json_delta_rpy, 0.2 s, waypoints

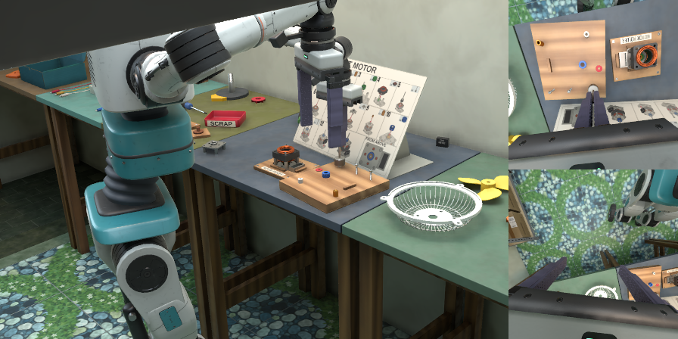R 331 -386 319, 0 0 -100, 0 100 0, 128. L 575 50 104, 0 0 -100, -37 93 0, 5. Base. Camera -156 -1532 771, 27 88 -39, 95 -31 -6

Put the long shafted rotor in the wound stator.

{"right": {"position": {"x": -0.3, "y": -0.1, "z": 0.0}}, "left": {"position": {"x": 0.0, "y": 0.0, "z": 11.5}, "grip": 0.00}}
